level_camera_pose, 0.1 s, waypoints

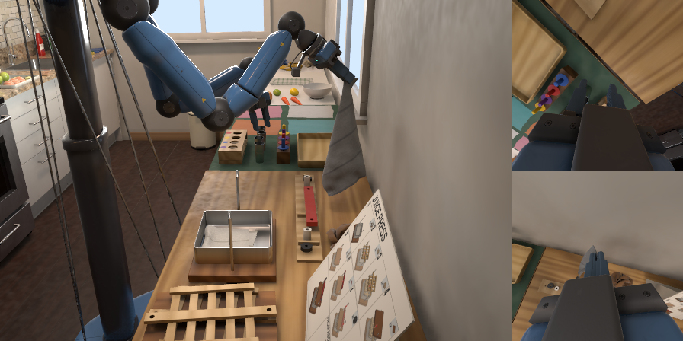R 260 283 1318, 74 67 1, 27 -28 -92, 2. L 7 530 1662, 18 98 -1, -87 15 -48, 39. Base. Camera 709, -1 40 92, 100 3 0
R565571580574567501527472408002 L502632665518598499413515452039 B500500500

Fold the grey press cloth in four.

R565568580574567501527472408001 L502630666
